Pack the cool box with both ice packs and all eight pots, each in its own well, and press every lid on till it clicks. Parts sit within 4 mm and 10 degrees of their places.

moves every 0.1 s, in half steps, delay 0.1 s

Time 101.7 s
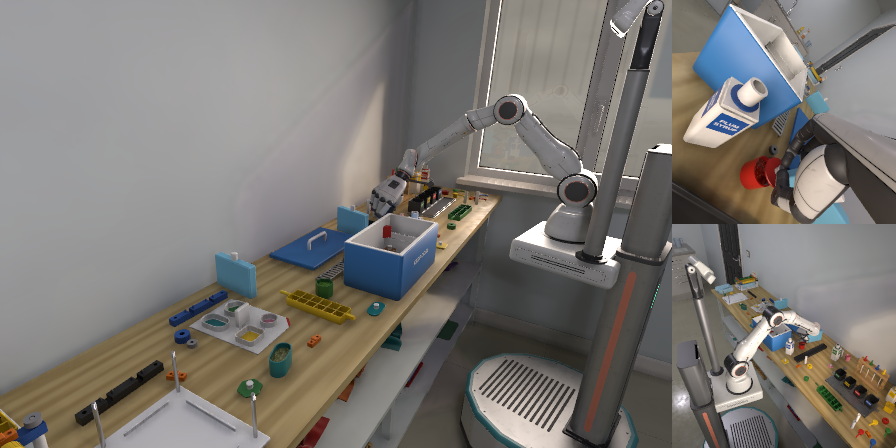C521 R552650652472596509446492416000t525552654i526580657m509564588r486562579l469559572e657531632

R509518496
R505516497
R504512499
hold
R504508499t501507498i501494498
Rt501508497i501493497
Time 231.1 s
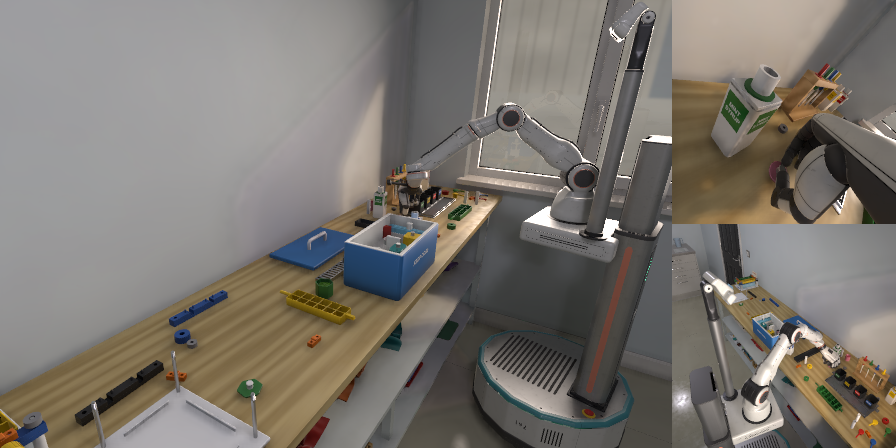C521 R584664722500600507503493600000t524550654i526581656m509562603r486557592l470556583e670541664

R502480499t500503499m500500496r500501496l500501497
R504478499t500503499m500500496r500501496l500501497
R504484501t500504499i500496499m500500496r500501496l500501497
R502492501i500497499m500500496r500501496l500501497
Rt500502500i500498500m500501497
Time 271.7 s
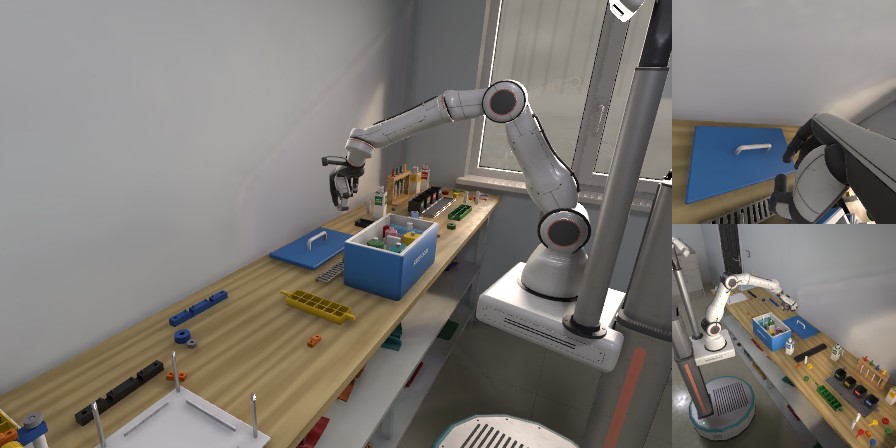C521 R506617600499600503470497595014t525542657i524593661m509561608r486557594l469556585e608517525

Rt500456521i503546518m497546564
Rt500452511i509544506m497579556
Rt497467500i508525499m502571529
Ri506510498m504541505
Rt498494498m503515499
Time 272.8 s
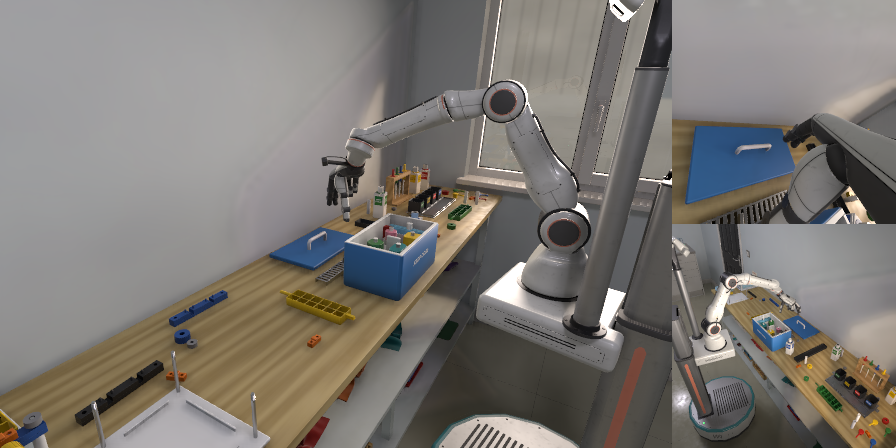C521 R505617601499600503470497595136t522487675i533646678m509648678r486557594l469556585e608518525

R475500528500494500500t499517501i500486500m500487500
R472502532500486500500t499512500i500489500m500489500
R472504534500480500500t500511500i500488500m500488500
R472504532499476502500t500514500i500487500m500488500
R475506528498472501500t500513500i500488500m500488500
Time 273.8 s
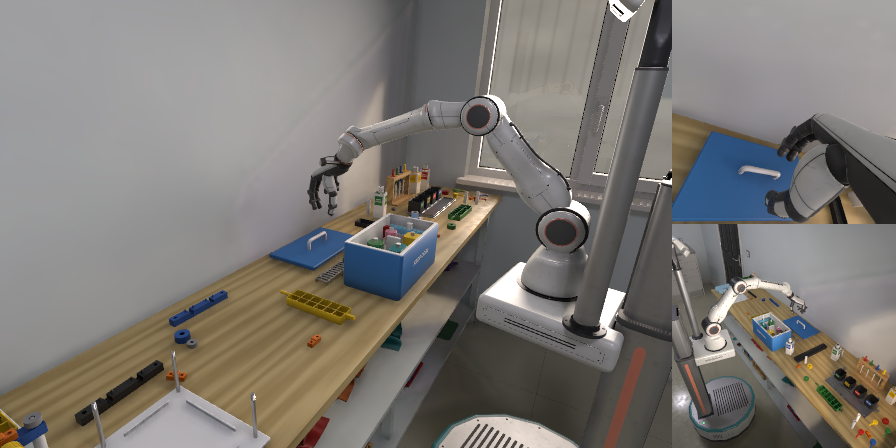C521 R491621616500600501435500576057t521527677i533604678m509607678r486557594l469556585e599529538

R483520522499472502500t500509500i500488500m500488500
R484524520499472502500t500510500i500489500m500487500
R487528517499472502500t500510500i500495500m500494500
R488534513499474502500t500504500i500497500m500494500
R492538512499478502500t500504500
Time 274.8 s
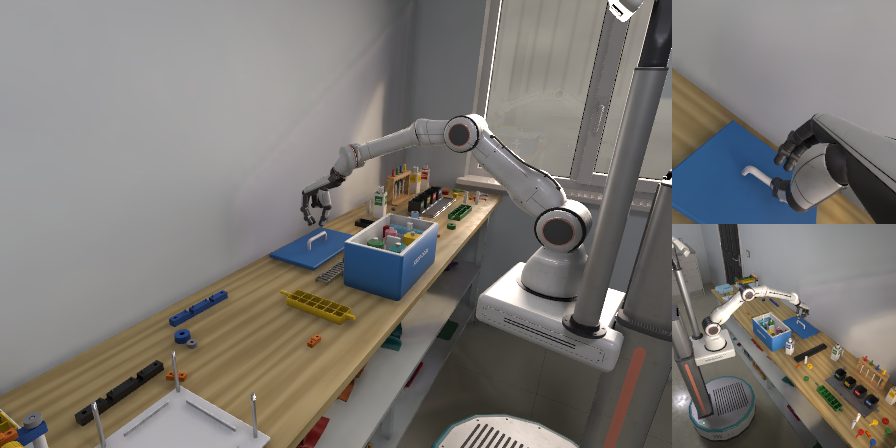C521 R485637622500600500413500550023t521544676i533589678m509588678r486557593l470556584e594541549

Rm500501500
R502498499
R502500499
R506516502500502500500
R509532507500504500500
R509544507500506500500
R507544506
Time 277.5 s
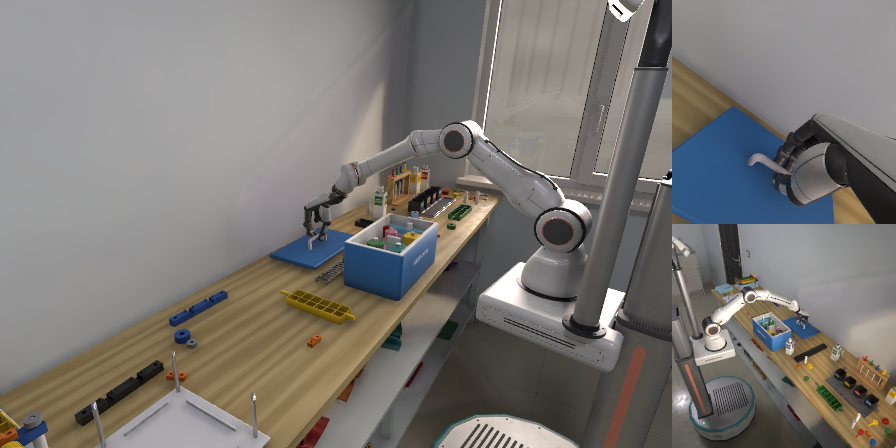C521 R486652623499600500415499553007t522554676i534582677m509582677r486557586l470557578e592545551

R502476501r500501496l500501497
R502476501
R502484499i497482493r499501496l500501497
hold
hold
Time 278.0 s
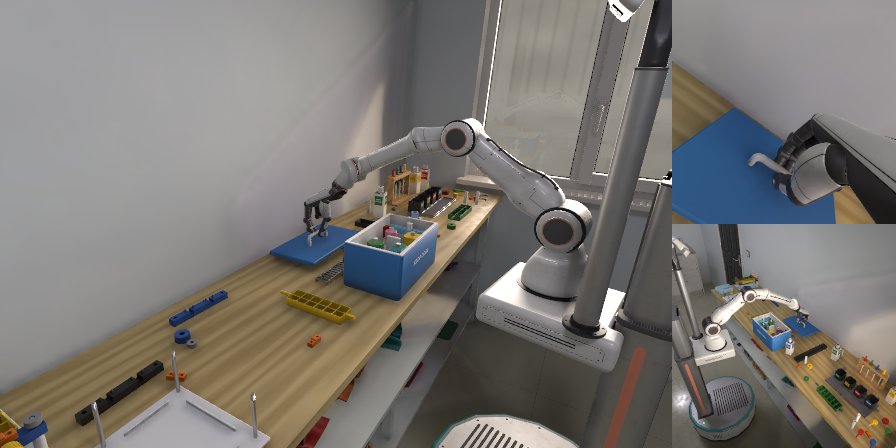C521 R486648624499600500415499553007t522554675i533582678m509582677r486558581l469559573e592544550

R502468499r500502499l500501499
R502434499
R504396499
R509380498t503531487r499502499
R521368493
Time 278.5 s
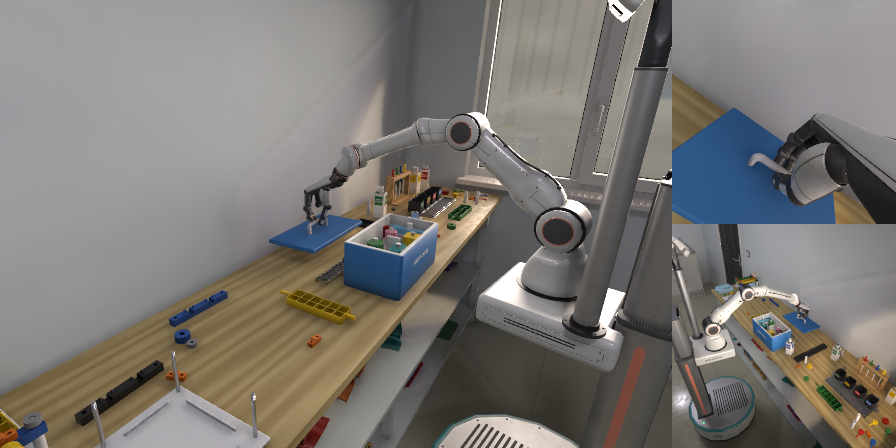C521 R486630623499600500415499553007t522554676i533582678m509582677r486560580l469560572e596537547

R537368486
R563384474499498498500
R587406464
R608436456
R620460451
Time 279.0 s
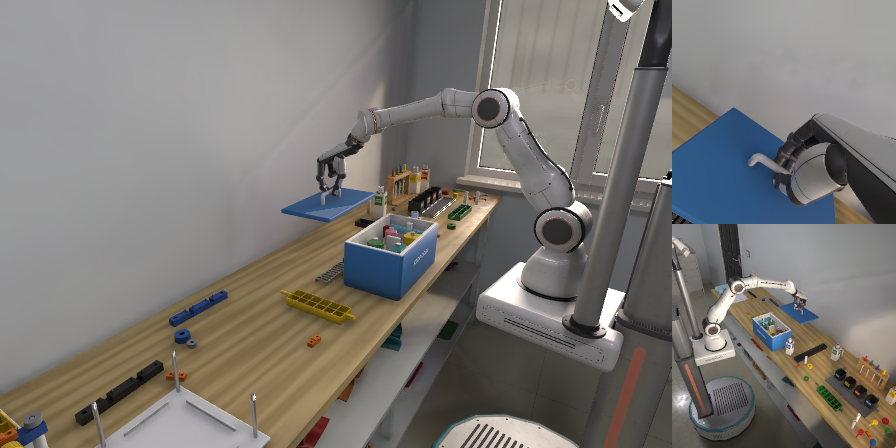C521 R504602616499600501415499552007t522554676i533582678m509582677r485561579l469560572e613518536

R627484447
R625496446
R622500449
R611500454
R587500464
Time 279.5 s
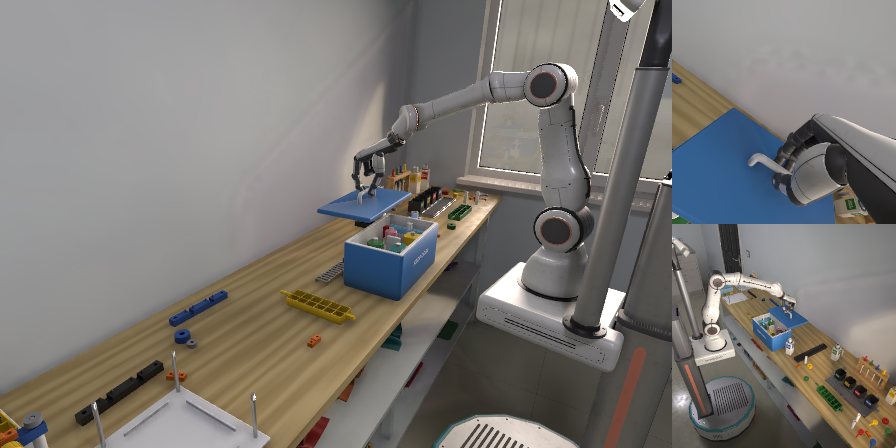C521 R536600602498600501415498552007t522554676i533582678m509582677r485561579l469560572e637506517

R561500476
R533500486
hold
hold
hold
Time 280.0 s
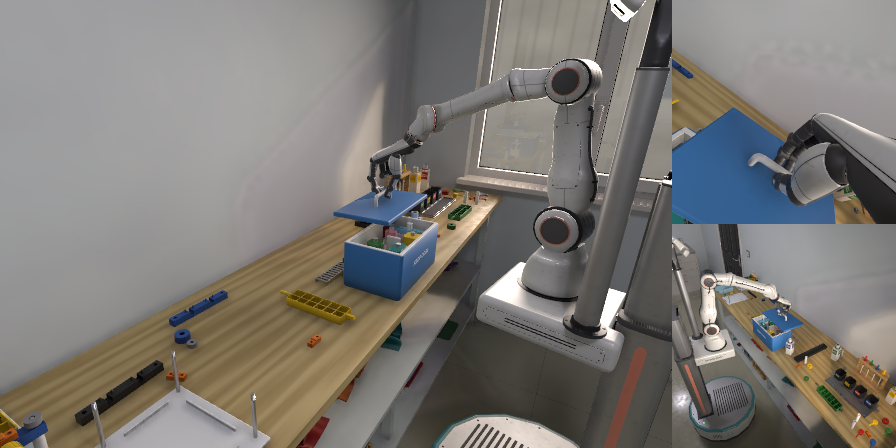C521 R544601599500600500415500552007t522554676i533582678m509582677r485561579l469560572e642505513

hold
hold
hold
R512504472
R522512444
R530520423
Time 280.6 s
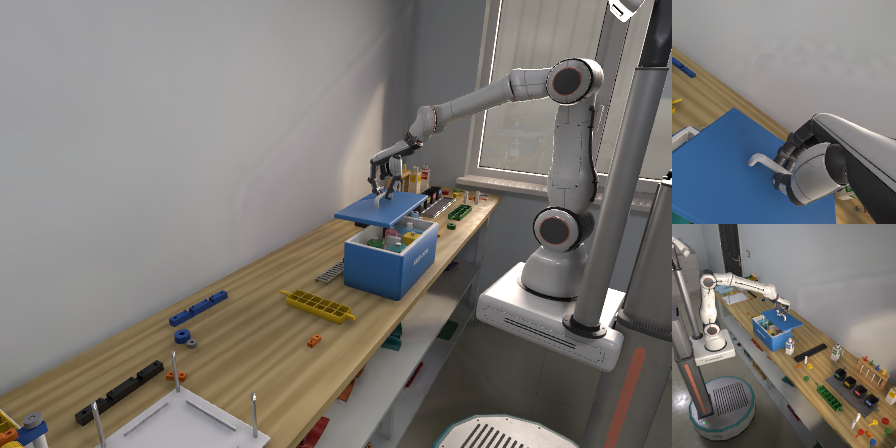C521 R546602593500600500415500552007t522554676i533582678m509582677r485561579l469560572e645504509

R530524421
R528528431
R524528444
R516528465i497481492
R507524481
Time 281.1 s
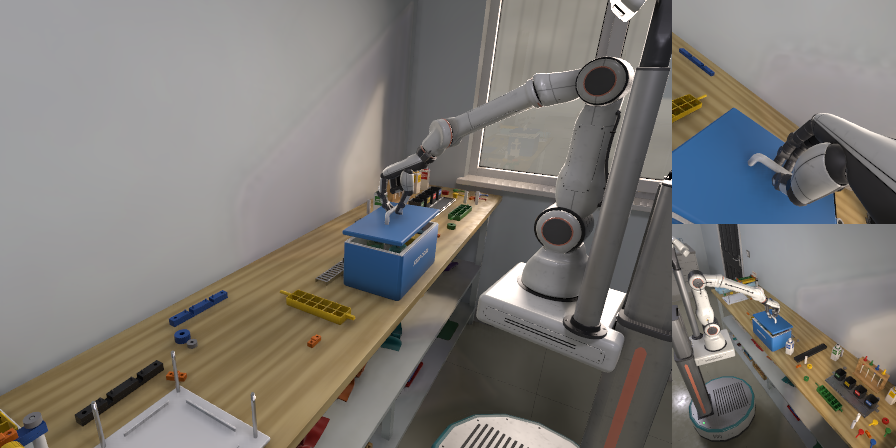C521 R552610576500600501415499552007t522554676i534582678m509582677r485561579l469560572e654504500

R504520495
R502516501498498499500
R502514501
R502512501
hold
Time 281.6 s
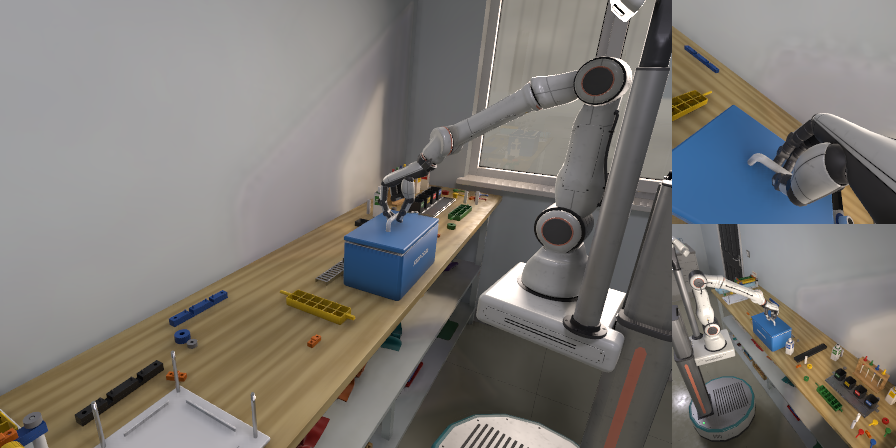C521 R552614576500600499414500552007t522553676i534581677m509582677r485561579l469560572e653504501

hold
R498508501
R495508503
R496508501
R497508495
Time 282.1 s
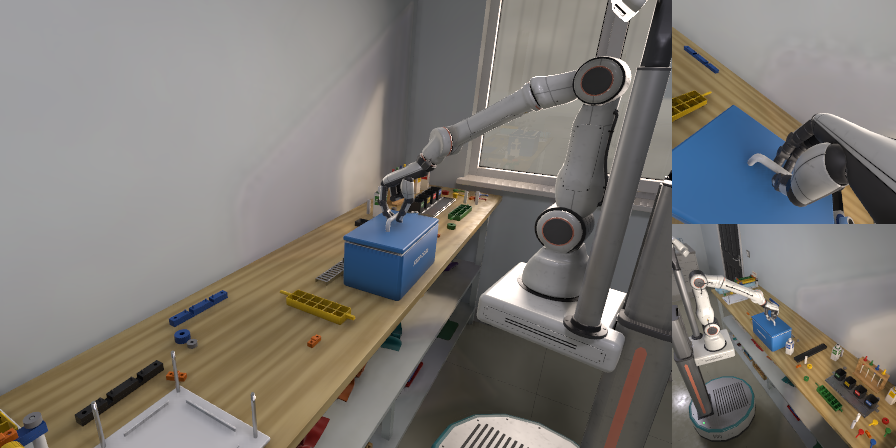C521 R552614576500600499414500552007t522553676i534580677m509581676r485561579l469560572e652504502

R502506492
R505508491
R510508494
R511508497
R510508503
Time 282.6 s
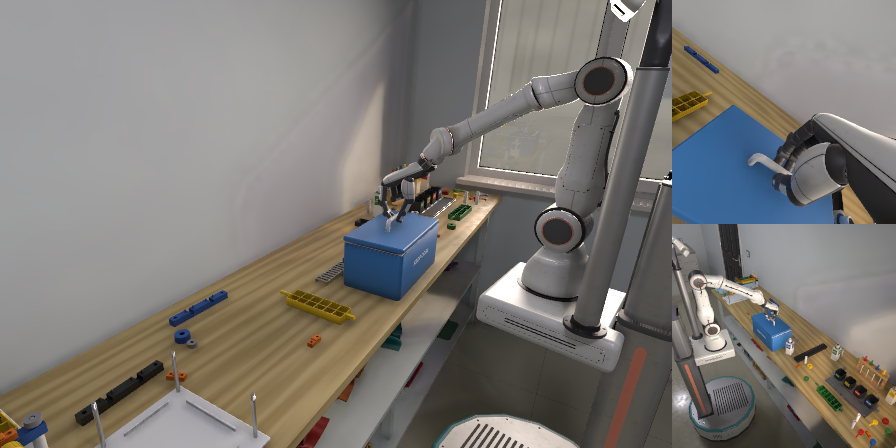C521 R552614575499600500414500552007t522553676i534581677m509582677r485561579l469560572e653504501

R510508507
R506508508
R500508506
R496506501
R494504498
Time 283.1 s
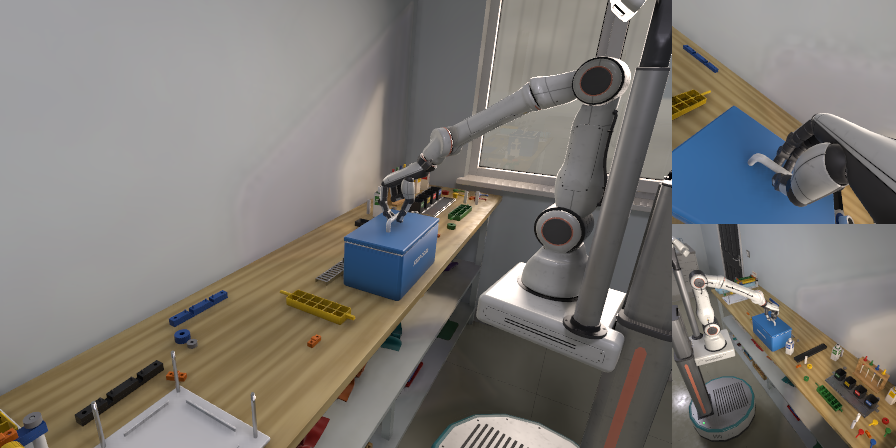C521 R552615577500600499414500552007t522553676i534581677m509581676r485561579l469560572e652504502

R499502496
R502502494
R504502495
hold
hold
R502498499
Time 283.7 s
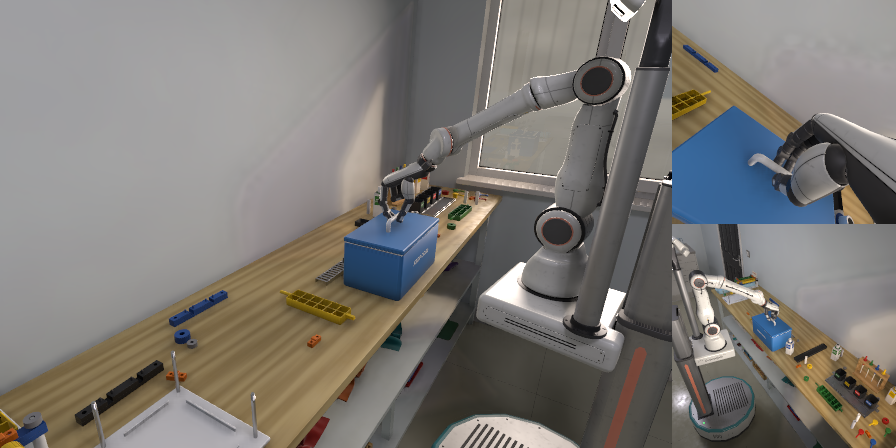C521 R552615576500600499414500552007t521553676i534581677m509581676r485561579l469560572e652504502

hold
R501498498
hold
R502498501
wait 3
Rt503530487i496483493m499487494
R501500496t501515495i498492497m500494497
R502504494t500499500i501500500m500499500r501500500l499500500
Ri501501500m500501500
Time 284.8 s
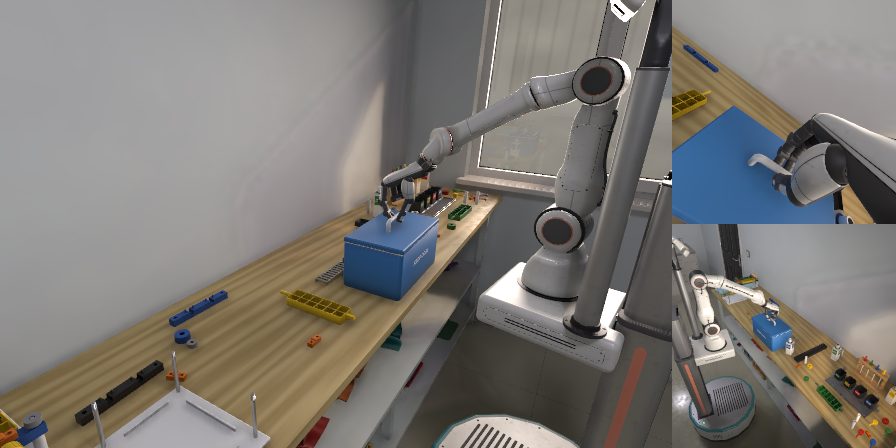C521 R552615576500600500414500552008t521552676i533581677m509582677r485561579l469560572e652504502

R502504494500500500500t500499500i500501500m500501500
Rt500499500i500501500m500501500
Ri500501500r499500500l501500500
R502504501
R502512501m500500499
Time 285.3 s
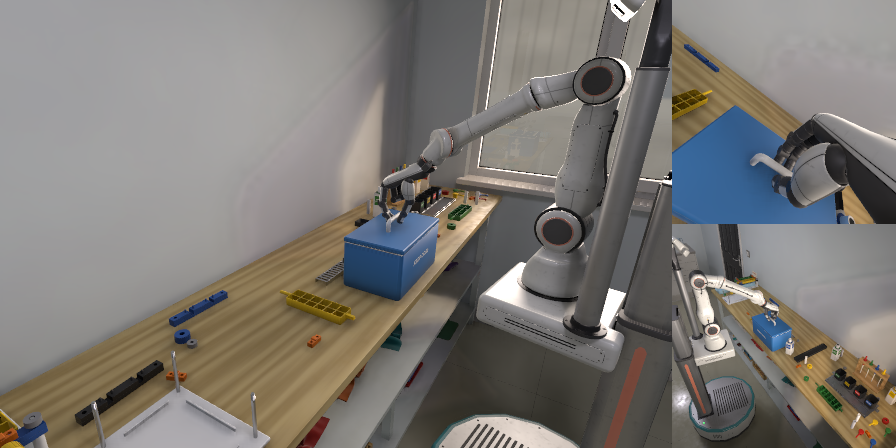C521 R552615576500600500414500552012t521550676i534584677m509584677r486561579l468560572e652504502

R502522501t501498500i500499500r500499501l501499501
R502526501i499500500m500501500r500499502l502496504
R502524501t500498500i499501500m500501501r500497509l501498504
R502528499t500499501l501498508
R501534498m500502501r500498511l501499509
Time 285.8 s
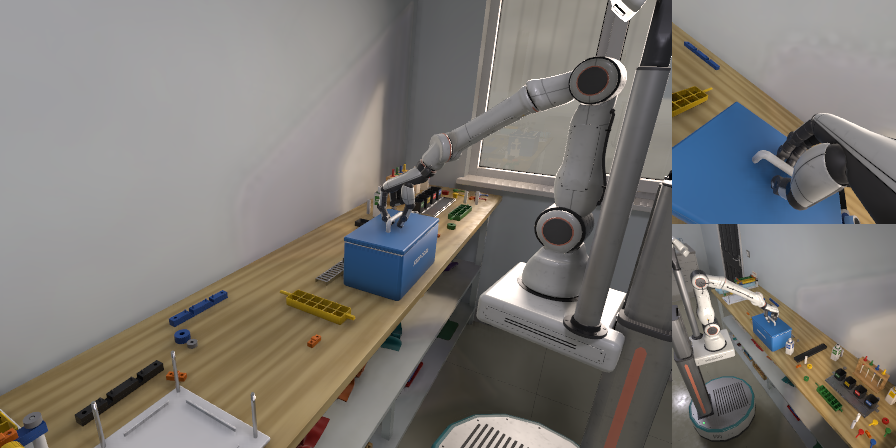C521 R552619576500600500414500552014t522549675i533584677m509585677r486558585l469557576e650504504

R502540499t500504500i500498500m500499500r500500505l501499505
R501546498t501509498i499495499m500496498r500501498l501501498
R501550496t500511497i499494499m500495498r500500496
R501552496i499495498r500500496l501501496
Rt500509498i499496499m500499500r500501496l501501497
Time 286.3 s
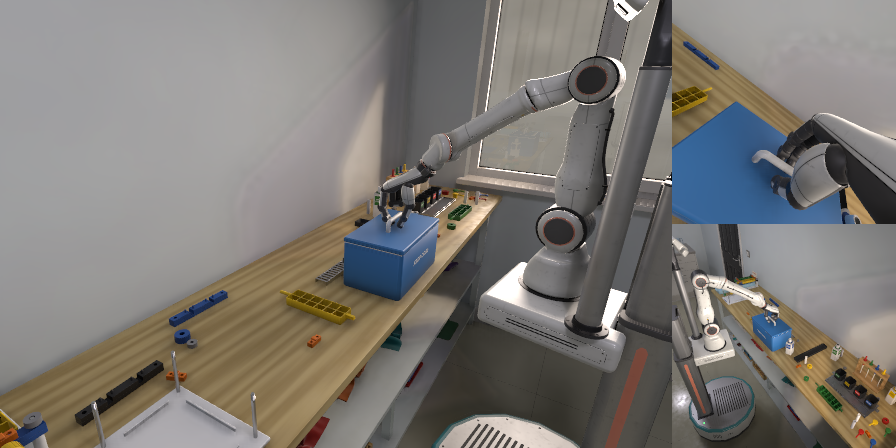C521 R552619576500600499415500552012t522549676i533583677m509581676r486558589l470557580e649504504

Rt500508498i499497499m500501500r500501496l501501497
Rt499507499m500501500r500501496l500501497
hold
R497534495t499506499i500501500l500500499
R497512495t499500500i501505501m500504501r500499503l501498503
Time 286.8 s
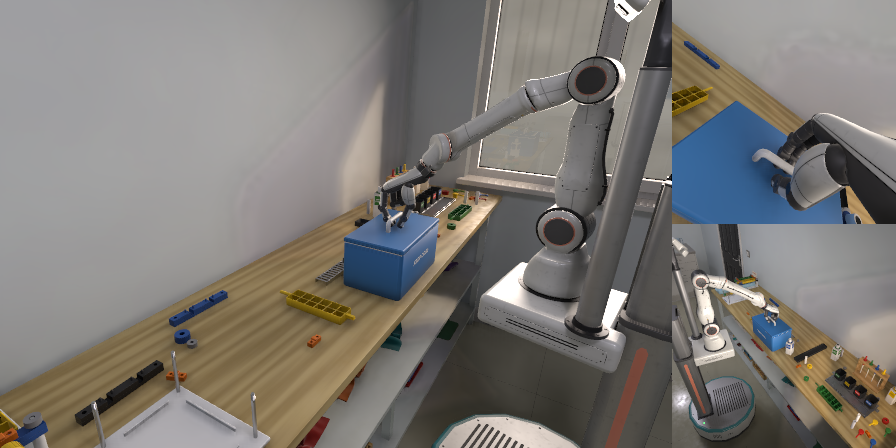C521 R553619576500600498415501552009t523550675i533580676m509582676r486559583l470558575e649504505

R499496496t499494502i501509502m500508502r500498509l500499504
R499484498t499495502i501507502m500505502l500499504
R500474500t499490501i501510501m500507501r500500506
R502472501t500494500i500505500l500500502
R502460501t500496500i500503500m500503500r500500502l500500502
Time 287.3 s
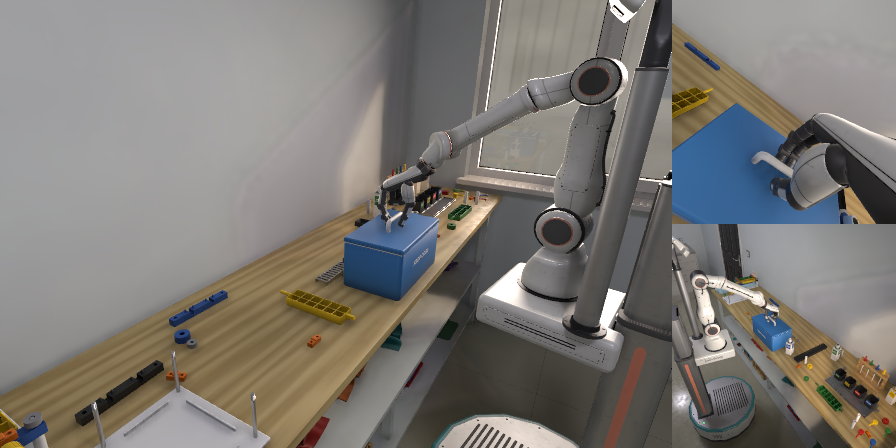C521 R552617576500600499414501552023t521545677i534589678m509589678r486557592l469557580e652504502

R502444501l500500502
R510422493l500500502
R526412480l500500502
R544418469
R559438461l501499501
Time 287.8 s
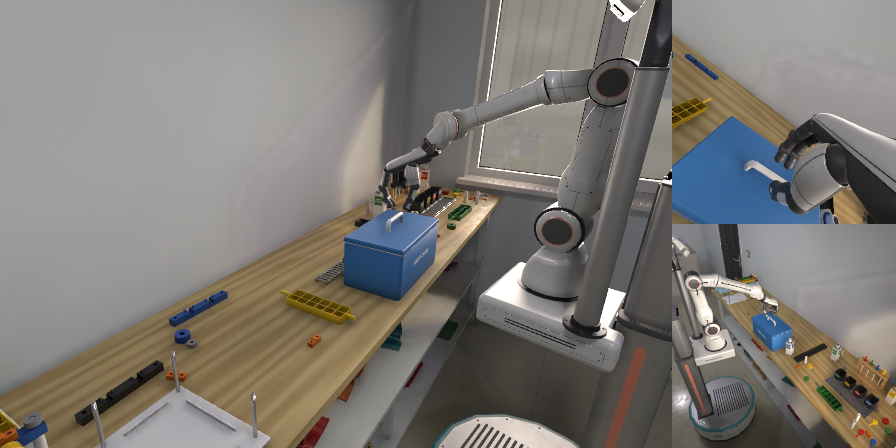C521 R555598573499600500414499552030t521541677i534592678m509592678r486557594l469557583e663506492

R557462460l501499501
R544476469
R524488482
hold
R502502501
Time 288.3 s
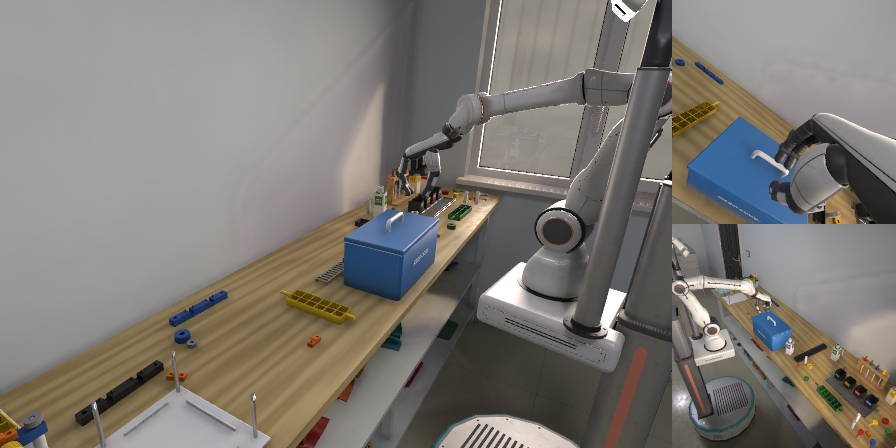C521 R566589565499600500414499552030t521541677i534592678m509592678r486557594l470556584e673509483

hold
hold
hold
hold
hold
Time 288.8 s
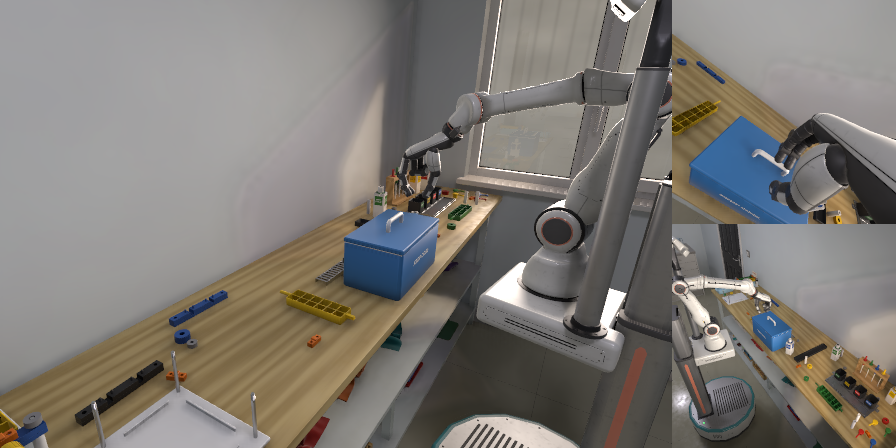C521 R566589565500600500414500552030t521541677i534592678m509592678r486557594l470556584e672509483

hold
hold
hold
hold
hold
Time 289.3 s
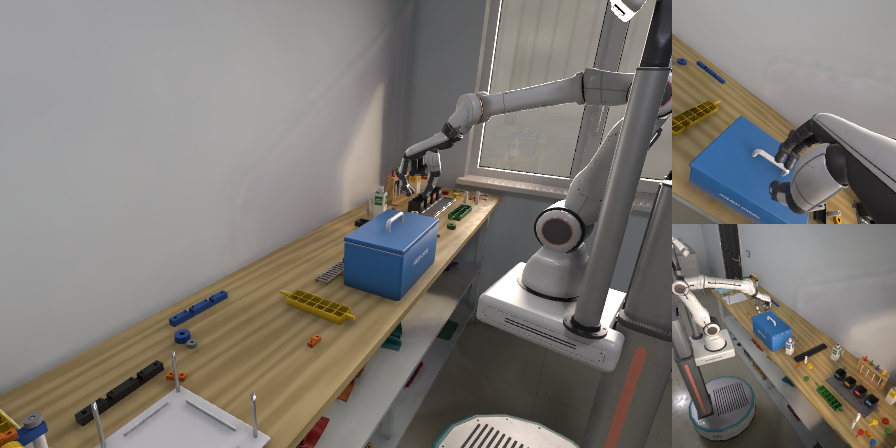C521 R566590565500600500414500552030t521541677i534592678m509592678r486557594l470556584e672509483

done
